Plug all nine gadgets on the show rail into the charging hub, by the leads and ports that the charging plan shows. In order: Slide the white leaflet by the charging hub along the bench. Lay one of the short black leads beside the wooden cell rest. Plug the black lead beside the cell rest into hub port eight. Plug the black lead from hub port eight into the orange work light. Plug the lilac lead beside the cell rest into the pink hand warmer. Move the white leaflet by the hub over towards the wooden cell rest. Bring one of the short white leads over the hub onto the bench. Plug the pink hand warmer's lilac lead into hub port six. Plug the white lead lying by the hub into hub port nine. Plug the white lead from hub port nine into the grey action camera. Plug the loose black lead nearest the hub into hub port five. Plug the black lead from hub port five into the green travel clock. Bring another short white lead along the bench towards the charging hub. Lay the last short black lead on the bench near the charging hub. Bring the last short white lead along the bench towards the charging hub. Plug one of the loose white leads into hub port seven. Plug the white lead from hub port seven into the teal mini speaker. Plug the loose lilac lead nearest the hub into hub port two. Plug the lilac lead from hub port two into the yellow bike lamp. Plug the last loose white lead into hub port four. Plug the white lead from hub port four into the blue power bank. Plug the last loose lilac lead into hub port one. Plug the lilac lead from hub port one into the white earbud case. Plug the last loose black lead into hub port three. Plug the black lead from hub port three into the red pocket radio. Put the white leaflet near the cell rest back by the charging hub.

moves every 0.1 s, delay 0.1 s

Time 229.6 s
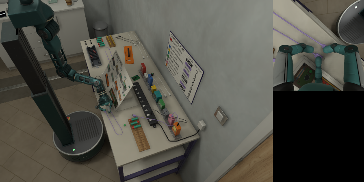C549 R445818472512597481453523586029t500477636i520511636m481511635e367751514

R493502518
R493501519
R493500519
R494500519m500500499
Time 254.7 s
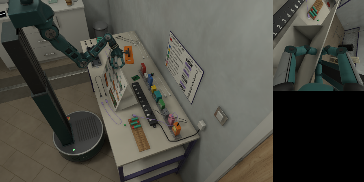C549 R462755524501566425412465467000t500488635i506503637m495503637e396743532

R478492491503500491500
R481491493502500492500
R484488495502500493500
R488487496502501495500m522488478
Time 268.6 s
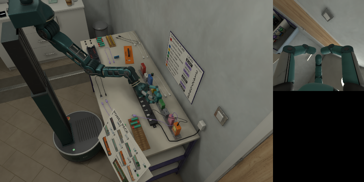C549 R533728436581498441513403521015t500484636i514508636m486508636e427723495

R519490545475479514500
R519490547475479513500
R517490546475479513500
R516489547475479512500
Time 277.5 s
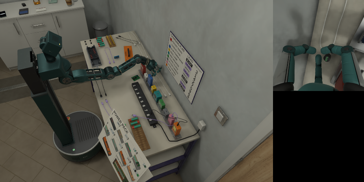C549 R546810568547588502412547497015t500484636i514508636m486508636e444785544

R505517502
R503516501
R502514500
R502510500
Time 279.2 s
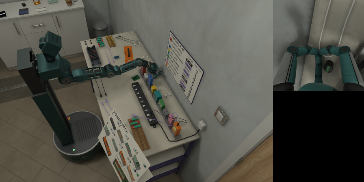C549 R549819570547588502412547497003t500491636i509505636m491505636e445781545

Ri497498501m503498501
Ri496498500m504498500
Rt500504496i495497496m505497496
Rt500511491i488493489m513493489
Rt500516486i481489481m519489481
R500509500t500517485i479488479m521488479
R500504500t500517486
R500497500
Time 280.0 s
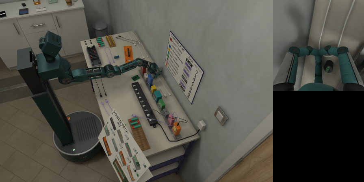C549 R549819570547588502412547497000t500494636i506504635m494503636e445781545

R499490500t500515488i481489482m519489482
R498483499t500511491i486492487m514492487
R497480499t500507495i491495492m509495492
R498480500t500503497i496498496m504498496
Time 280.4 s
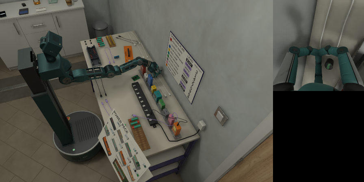C549 R549815569546589502411546497000t500494636i506504636m494503636e445782545

R499483501t500500499i499500499m500500499
R498488501
R499494500
R499498500
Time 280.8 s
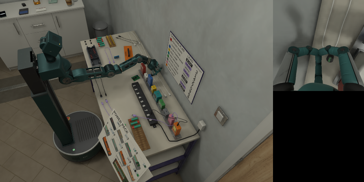C549 R548808570547588502412547497000t500492636i507504636m493504636e445780545

hold
R500500500
hold
hold
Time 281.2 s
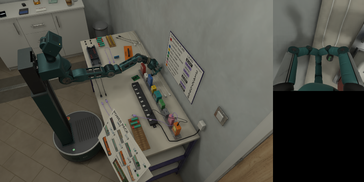C549 R548808570546589502411546497000t500492636i507504636m493504636e445780545

hold
R500503499i499499499
R501506499t500498499i501501499m499500499
R501509499t500493500i506503500m495503500
R502510500t500490500i508505501m492504500
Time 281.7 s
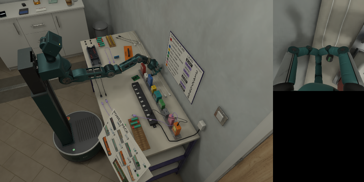C549 R548809569546589502412546497000t500492636i508504635m492504636e445780545

R502512500m493504501
R502512500
R501513500t500499500i501501500
R501513500m500500501
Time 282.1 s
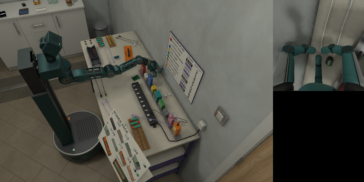C549 R549814569546589502411546497018t500482636i515509636m485509636e445781545

R501511500t500501500m501500500
R501509500
R501509500t500501500i499499500
R501510500
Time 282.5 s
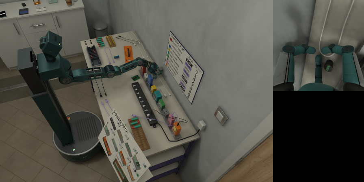C549 R549818569546589502411546497018t500483636i515509636m485509637e445782544

R500510500500500501500
hold
Rm500500501
Ri500500501
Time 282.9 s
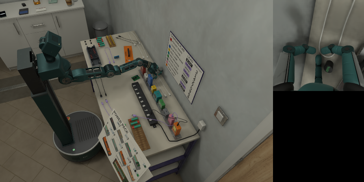C549 R549819569547588502412547497016t500483636i514508636m486508636e445780544

Rt500502501i498499501m502499501
Rt500505501i496498501m504498501
Rt500505500m504498500
Rt500505499i496498500m504498500
Rt500505499i496498500m504498500
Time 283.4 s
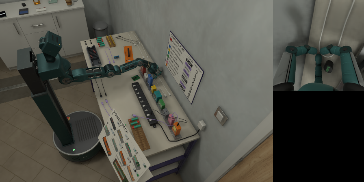C549 R549819569546589502412546497008t500488637i511506636m489506636e445780544

Rt500505500i496498500m504498500
Rt500504500i496498500m504498500
Rt500504500i496498500m504498500
Rt500505500i496498500m504498500
Rt500506500i495497500m505497500
Rt500507499
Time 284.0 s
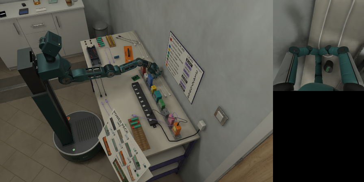C549 R549819569547588502412547497000t500493638i507504638m493504637e445780544

Ri494497499m506497499
Rt500506497i493496498m507496498
Rt500509493i492495493m508495493
Rt500515487i484491485m516491485
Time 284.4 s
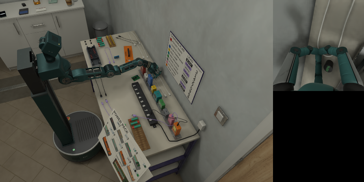C549 R549818569547588502412547497000t500494640i506504639m493504639e445780544

Rt500521481i477487476m523487476
Rt500521481i476486475m524486475
Ri476486475
hold
hold
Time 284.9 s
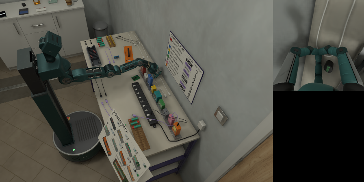C549 R549819569547588502412547497000t500495638i506504638m494504638e445780545

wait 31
R500507500
R500505500
R500502500
R500499500
R500496500
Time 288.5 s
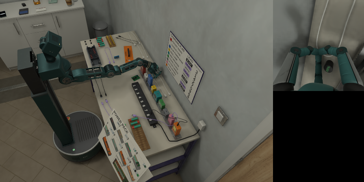C549 R549819569546589502411546497000t500495638i506504638m494504638e445780544

R499492500
R498488500
R498487500
R498484500
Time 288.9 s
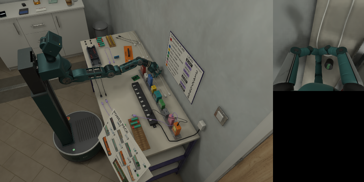C549 R549816569546589502411546497000t500495638i506504638m494504638e445781544

R498483500
R498485500
R499489500
R499494500
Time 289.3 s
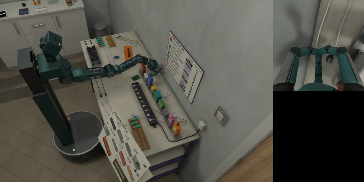C549 R548809569546589502411546497000t500495638i506504638m494504638e445780545

R500497500
R500499500
hold
hold
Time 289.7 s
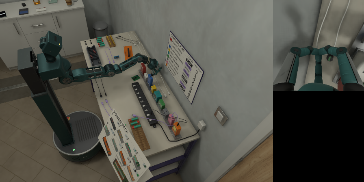C549 R548808569546589502411546497000t500495638i506504638m494504638e446779545

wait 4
R501500500
hold
hold
hold
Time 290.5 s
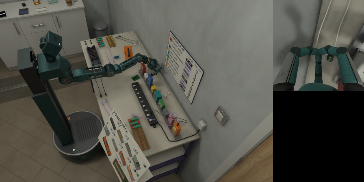C549 R548808569546589502411546497000t500495638i506504638m494504638e446779545

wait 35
R500493498
R499486496500501500500
R499476494500502500500
R500470491499502500500
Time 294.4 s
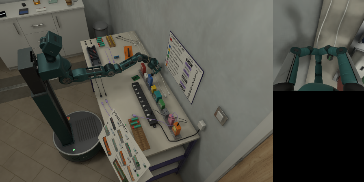C549 R548804568546589501411546498000t500495638i506504638m494504638e446778545

R501468487499502500500
R501470483499503500500
R501472480499503500500
R502474479499503500500
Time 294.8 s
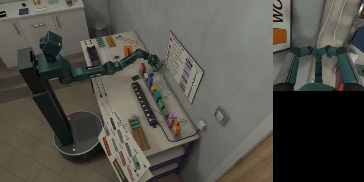C549 R548791562546589498411546500000t500495638i506504638m494504638e447771543

R502477481499503500500
R502481483
R501485487500502499500
R501489491
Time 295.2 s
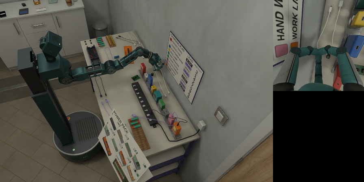C549 R549782555546589496411546503000t500495638i506504638m494504638e448765540

hold
R500498498
hold
R500500500
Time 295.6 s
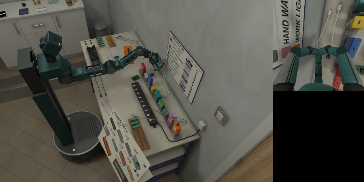C549 R549780553547588496412547504000t500495638i506504638m494504638e449765539

hold
hold
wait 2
R500499500
R500496500e500496501
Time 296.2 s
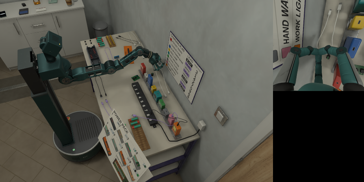C549 R549780553547588496412547504000t500495638i506504638m494504638e449765539

R500491500e500491500
R500486500e500486500
R500483500e500482500
R500479500e500479500
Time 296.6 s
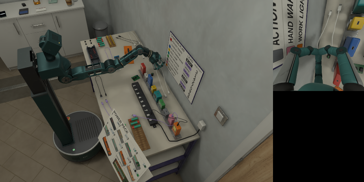C549 R549777553547588496412547504000t500495638i506504638m494504638e449761539

R500476500e500476500
R500472500e500472500
R500474500e500473500
R500475500e500475500
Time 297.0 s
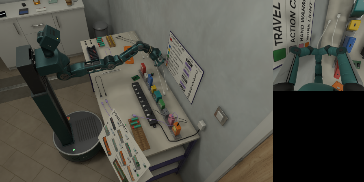C549 R549767553547588496412547504000t500495638i506504638m494504638e449751539

R500475500e500476500
R500476500e500477500
R500476500e500477500
R499477500e500478501
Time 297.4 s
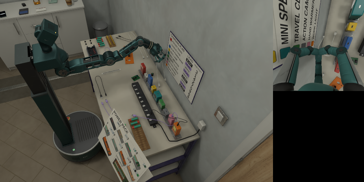C549 R549756553547588496412547504000t500495638i506504638m494504638e449740539

R500478500e500478500
R500478500e500478500
R500478500e500479500
R500478499e500479500
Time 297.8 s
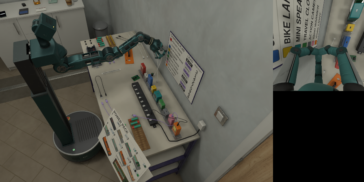C549 R549747553547588496412547504000t500495638i506504638m494504638e449731539

R500478500e500477500
R500478500e500478500
R500478500e500478500
R500477500e500477500
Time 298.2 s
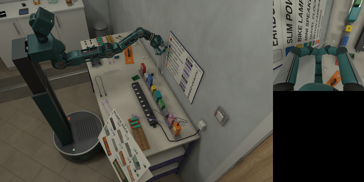C549 R549738553547588496412547504000t500495638i506504638m494504638e449722539

R500477500e500477500
R500476500e500476500
R500477500e500478500
R500476500e500476500
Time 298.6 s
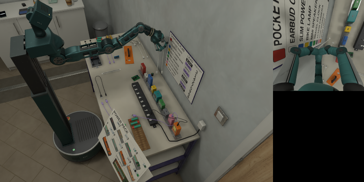C549 R549728553547588496412547504000t500495638i506504638m494504638e449712539

R499477500
hold
Re500497501
R501498500e501496500
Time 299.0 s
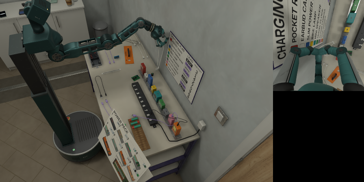C549 R549720553547588496412547504000t500495638i506504638m494504638e449704539

R501488500e501486501
R500478500e500479500
R499476500e500478500
R499480500e500481500
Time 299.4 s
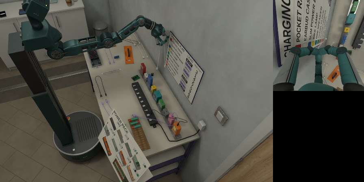C549 R549715553547588496412547504000t500495638i506504638m494504638e449699539

R500485500e500485500
R500489500
R500493500
hold
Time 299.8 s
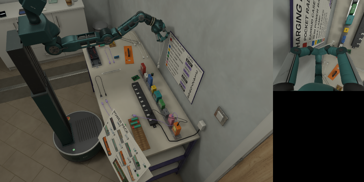C549 R549708553547588496412547504000t500495638i506504638m494504638e449693539

Re500498501
hold
hold
hold
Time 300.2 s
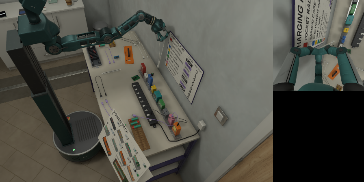C549 R549707553547588496412547504000t500495638i506504638m494504638e449692539

hold
hold
hold
hold
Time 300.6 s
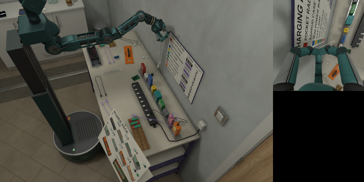C549 R549708553547588496412547504000t500495638i506504638m494504638e449692539

hold
hold
hold
hold
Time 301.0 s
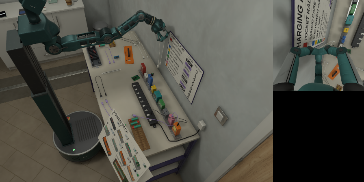C549 R549708553547588496412547504000t500495638i506504638m494504638e449692539

hold
hold
hold
hold
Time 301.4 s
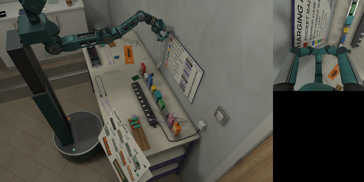C549 R549708553547588496412547504000t500495638i506504638m494504638e449692539

hold
hold
hold
hold
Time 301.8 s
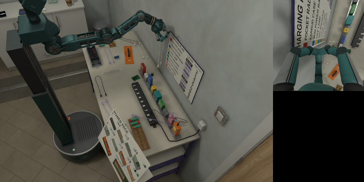C549 R549708553547588496412547504000t500495638i506504638m494504638e449692539

hold
hold
hold
hold
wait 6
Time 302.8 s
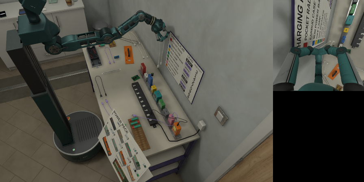C549 R549708553547588496412547504000t500495638i506504638m494504638e449692539

hold
hold
hold
hold
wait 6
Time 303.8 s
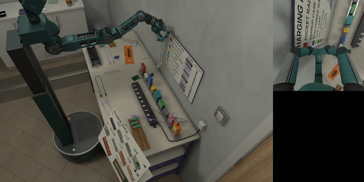C549 R549708553547588496412547504000t500495638i506504638m494504638e449692539

hold
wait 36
R498500497
R495500494500501500500
R492500491500502500500
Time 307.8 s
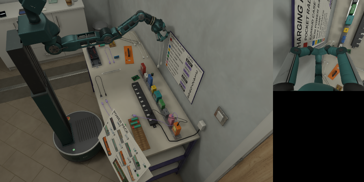C549 R549708553547588496412547504000t500495638i506504638m494504638e449693539

R489499489499503501500
R485499485500503501500
R481500482500504501500
R477501479500504501500
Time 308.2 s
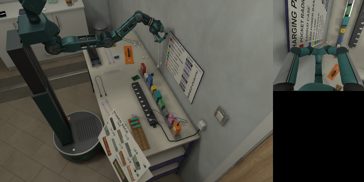C549 R544707548546588494412547507000t500495638i506504638m494504638e449700538

R472501477501505501500
R465504473502506501500
R460507470502506501500
R459509469502506502500
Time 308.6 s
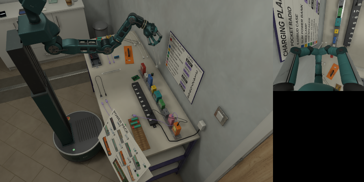C549 R533708538546589492412546514000t500495638i506504638m494504638e447713534

R459511469503507502500
R460513468504507502500
R460515468504507501500
R461519467504508501500
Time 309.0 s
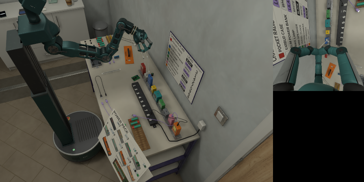C549 R516712526544589492414545524000t500495638i506504638m494504638e444727529

R461523467504508501500
R461527466503507502500
R461530466503507502500
R463530469502507501500
